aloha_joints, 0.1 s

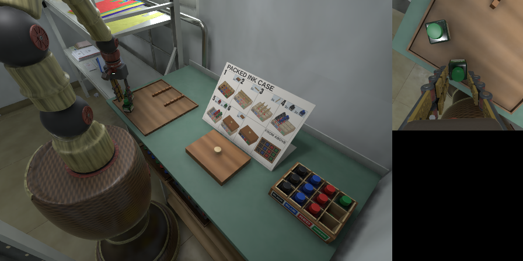R joints -69 -3 41 111 0 31 12, 178 384 92, 0 0 -100, 84 -55 0, 38. Torso joints 258. Base. Camera 231 -543 715, 23 66 -72, 94 -35 -2
[-1.201, -0.051, 0.710, 1.943, 0.002, 0.533, 0.209, 0.29, 0.258, 0.000, 0.000, 0.000]

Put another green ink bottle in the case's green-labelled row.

[-1.200, -0.034, 0.724, 1.938, 0.003, 0.509, 0.215, 0.11, 0.258, 0.000, 0.000, 0.000]
